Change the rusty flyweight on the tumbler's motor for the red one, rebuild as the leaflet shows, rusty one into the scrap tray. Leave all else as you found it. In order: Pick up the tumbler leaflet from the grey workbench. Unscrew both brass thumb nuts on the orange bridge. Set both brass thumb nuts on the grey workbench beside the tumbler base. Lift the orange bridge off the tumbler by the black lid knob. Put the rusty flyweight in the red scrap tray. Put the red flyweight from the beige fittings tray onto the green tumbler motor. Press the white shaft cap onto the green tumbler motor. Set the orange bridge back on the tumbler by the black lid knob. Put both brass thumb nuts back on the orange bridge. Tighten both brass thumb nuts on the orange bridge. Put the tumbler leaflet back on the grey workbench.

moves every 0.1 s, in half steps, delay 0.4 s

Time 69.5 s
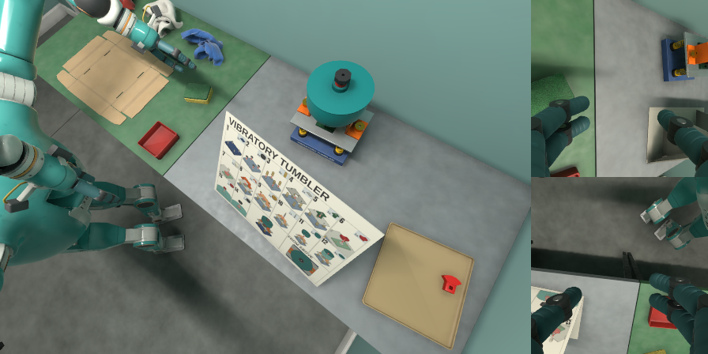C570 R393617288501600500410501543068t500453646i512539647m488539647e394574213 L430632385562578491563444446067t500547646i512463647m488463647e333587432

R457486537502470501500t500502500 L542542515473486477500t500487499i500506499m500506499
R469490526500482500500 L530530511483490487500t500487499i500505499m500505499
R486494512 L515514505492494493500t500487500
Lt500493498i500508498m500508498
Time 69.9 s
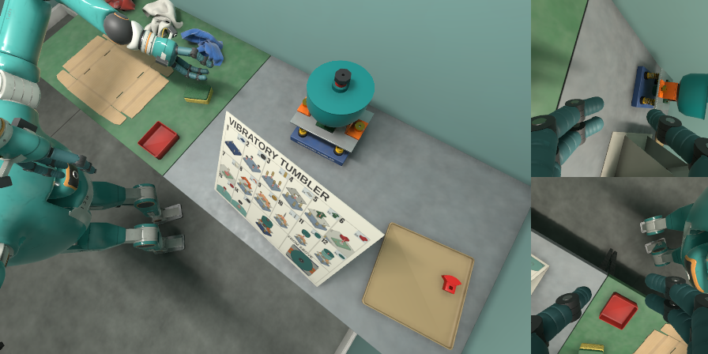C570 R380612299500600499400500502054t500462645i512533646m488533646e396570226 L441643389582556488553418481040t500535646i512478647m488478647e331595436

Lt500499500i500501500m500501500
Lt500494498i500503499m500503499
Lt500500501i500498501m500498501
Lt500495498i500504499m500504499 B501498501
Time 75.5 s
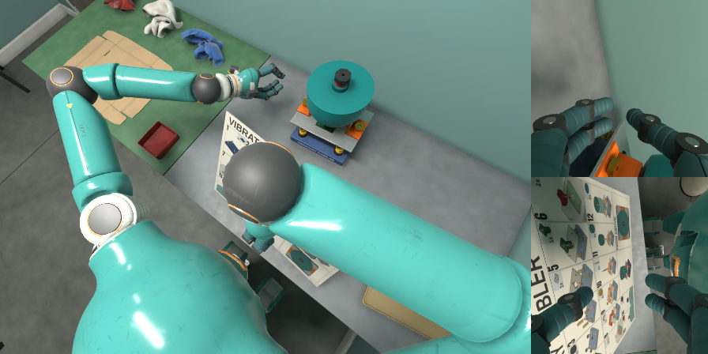C570 R495610265500600500429501430053t500464645i512534647m488534647e555567224 L496648378576547545540412524013t500516645i512486647m488486647e379601343

hold
hold
hold
R502500503
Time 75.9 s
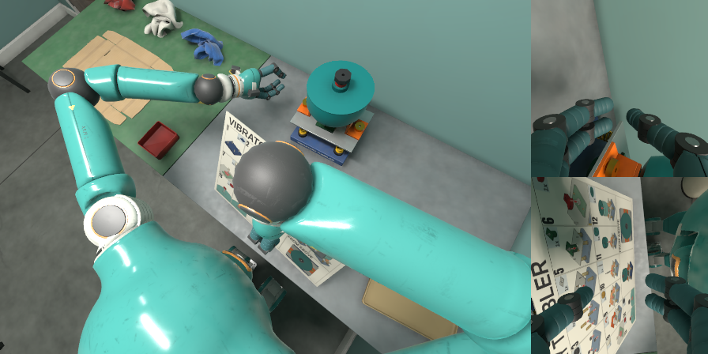C570 R497610265500600500430500429053t500464645i512534647m488534647e558567225 L497649378575547546540412524013t500516645i512486647m488486647e381601342

R505494518
R508486538
R513472563
R516460583500498500500
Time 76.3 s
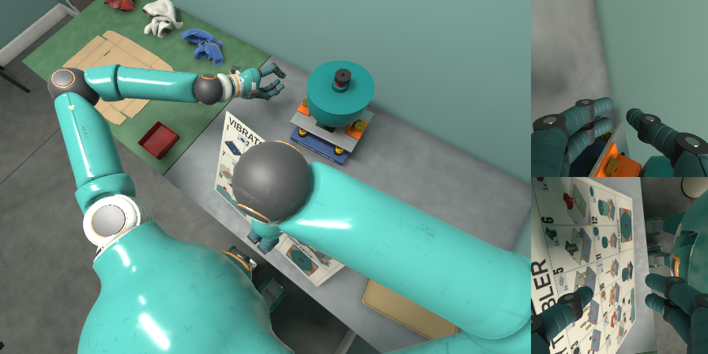C570 R497610265500600500429501429053t500464645i512534647m488534647e558567225 L496649378576547546540412524013t500516645i512486647m488486647e381601342

R519456590
R520464588500498500500
R515492569
R510520548
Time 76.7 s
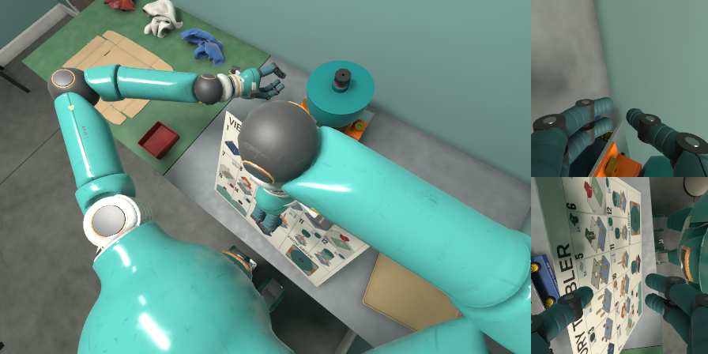C570 R499606275500600500430500429053t500464645i512534647m488534647e556567229 L496648378575547546540412524013t500516645i512486647m488486647e381601342

R507534524
R503532508
R500518500
hold
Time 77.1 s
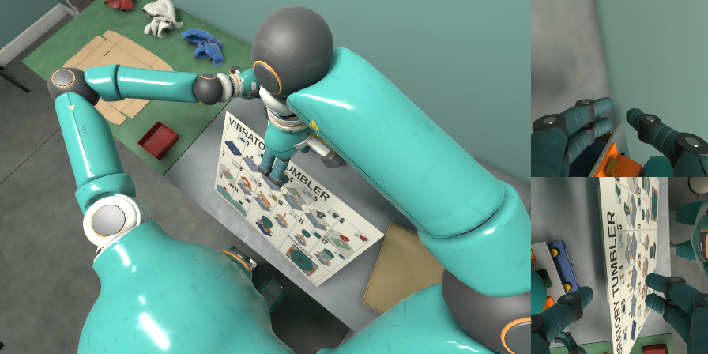C570 R503601292500600499431500428053t500464645i512534647m488534647e549568239 L496649378575547546540412524013t500516645i512486647m488486647e381601342

hold
R495514503501500502500t500504500i500496500m500496500
R491530504t500505500i500495500m500495500
R492536503t500505500i500495500m500495500
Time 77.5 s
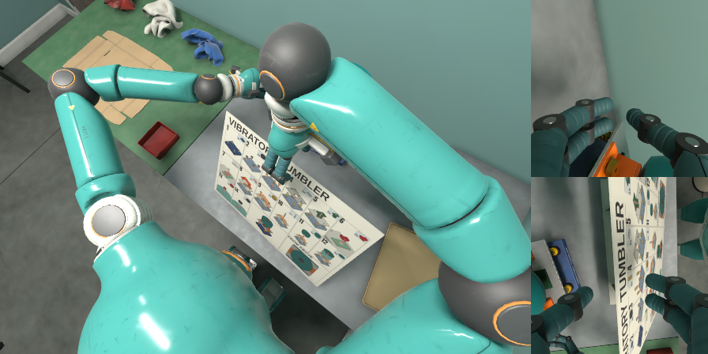C570 R504606294500600500430500428053t500464645i512534647m488534647e550571241 L496649378575547546540412524013t500516645i512486647m488486647e381601342

R497532502t500505500i500495500m500495500
R500530500t500505500i500495500m500495500
R500528500t500505500i500495500m500495500
R500516500t500505500i500495500m500495500
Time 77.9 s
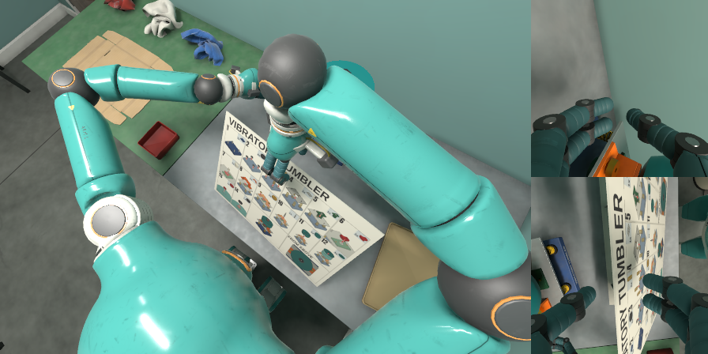C570 R502610294500600500431500428046t500468645i512531647m488531647e550572241 L496649378575547546540412524013t500516645i512486647m488486647e381601342

Rt500505500i500495500m500495500
Rt500505500i500495500m500495500
Rt500505500i500495500m500495500
Rt500505500i500495500m500495500
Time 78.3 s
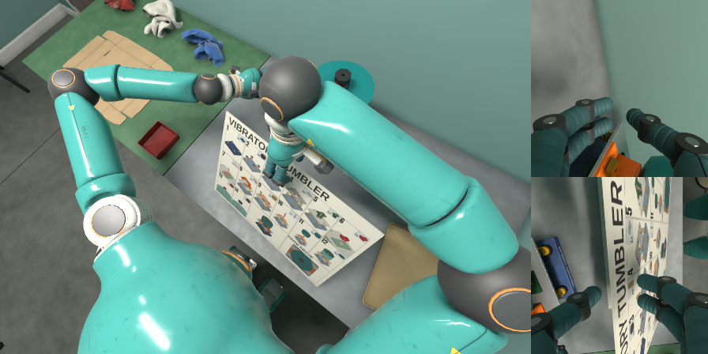C570 R502617295500600500431500428035t500474645i512525647m488525647e552575242 L496649378575547546540412524013t500516645i512486647m488486647e381601342

Rt500505500i500495500m500495500
Rt500505500i500495500m500495500
Rt500505500i500495500m500495500
Rt500505500i500495500m500495500
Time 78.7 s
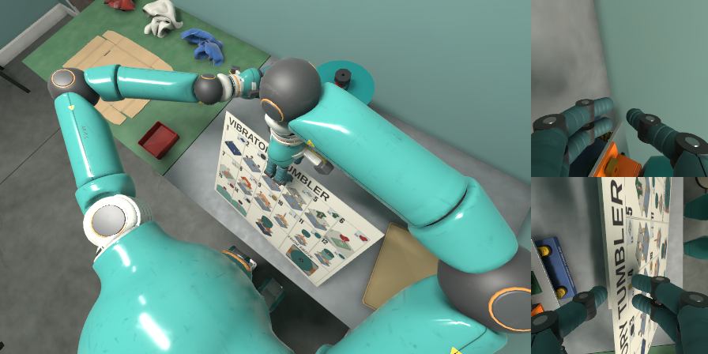C570 R502617295500600500430500428023t500480645i512519647m488519647e552575242 L496648378575547546540412524013t500516645i512486647m488486647e381601342

Rt500505500i500495500m500495500
Rt500505500i500495500m500495500
Rt500499500i500495500m500495500
Rt500499500i500497500m500494500
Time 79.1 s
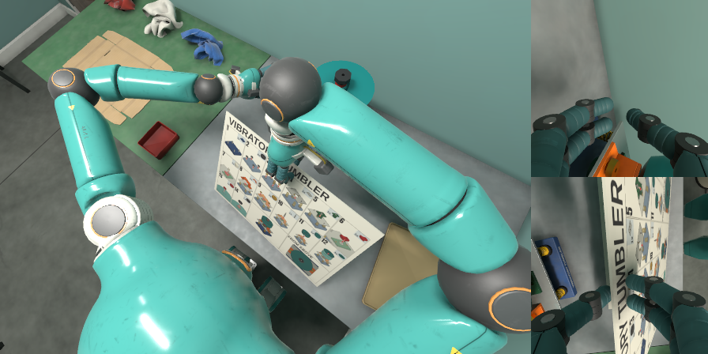C570 R502617295500600500430500428011t500486645i512514647m488514647e552575242 L496649378575547546540412524013t500516645i512486647m488486647e381601342

R498500497t500507497i500496498m500496498
R489492488t500514494i500493496m500494496
R478482478t500519491i500491495m500491495
R469476468t500516493e490474488
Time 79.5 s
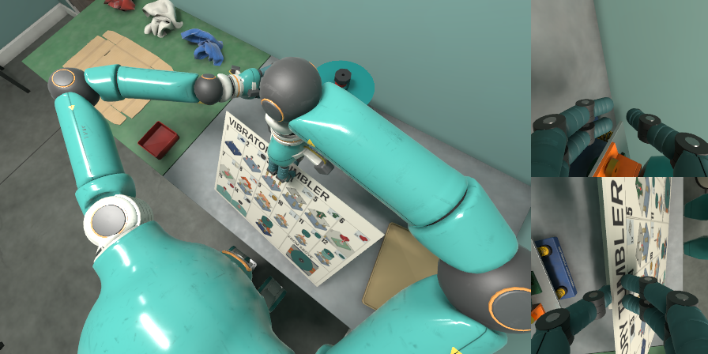C570 R502617295500600500430500428005t500487646i512509647m488509647e552575242 L496649378576547546540412524013t500516645i512486647m488486647e381601342

R462472460i500490496
R458474458t500513494m500489496
R458478458m500489495
R457480457
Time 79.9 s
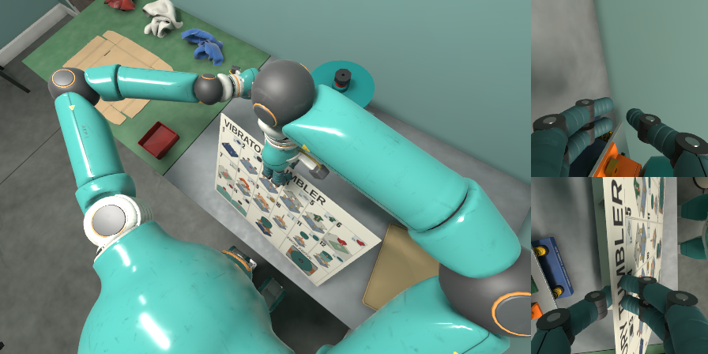C570 R499614291500600500431500428000t500491645i512508646m488508646e552574241 L496649378575547546540412524013t500516645i512486647m488486647e381601342

R460476457
R467456464
R471440471
R464446464
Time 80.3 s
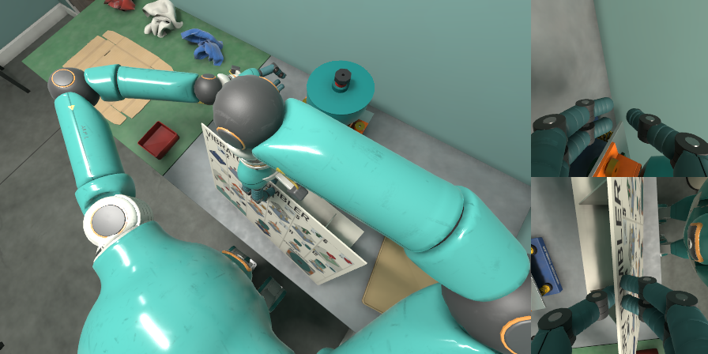C570 R490609282500600500430500428000t500492645i512508646m488508646e549568239 L496649378576547546540412524013t500516645i512486647m488486647e381601342

R456468455i500489495
R462502460
R473530474
R487542487
